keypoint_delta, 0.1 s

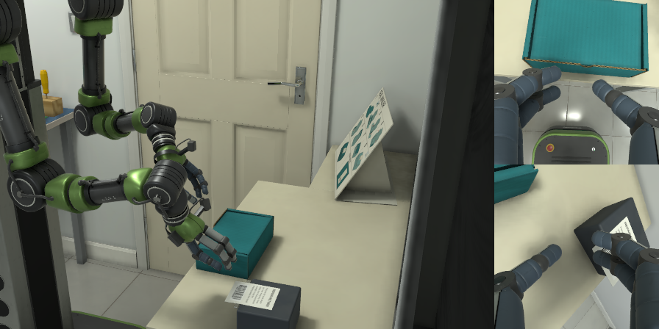R -49 681 1054, 68 73 -8, 56 -59 -58, 32, tips 0 -25 145, 12 24 146, -12 25 146. L -126 643 1316, 58 79 -20, -32 0 -95, 33, tips 0 26 145, 12 -24 147, -12 -24 146. Base. Camera 1563, 0 39 92, 100 -1 0

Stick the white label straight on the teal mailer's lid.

R482518485516490476517468487t500497501i500503501m500501501 L500500500498500496501500504t500500500i500500500m500500500 B500500500
